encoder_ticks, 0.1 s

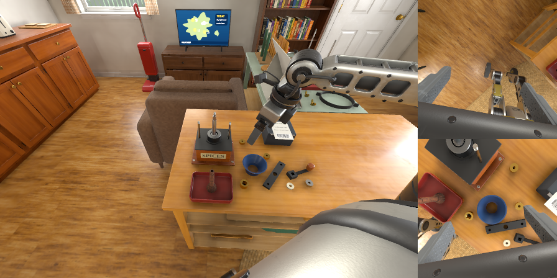R joints 76 88 -79 124 -95 75 14, 370 -349 212, 21 8 -97, 39 -92 1, 110. L joints -26 136 38 95 131 -90 30, 416 288 427, 0 0 -100, 0 -100 0, 110. Torso joints 456. Base. Head -27 46. Camera 111 -36 551, 63 -31 -71, -45 -89 0
2917,3044,1146,3454,962,2907,2204,110,1755,3594,2485,3128,3534,1028,2392,110,456,0,0,2048,1745,2567

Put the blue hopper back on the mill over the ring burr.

2842,3000,1098,3392,931,2878,2011,110,1755,3594,2485,3128,3534,1028,2392,110,456,0,0,2048,1745,2567
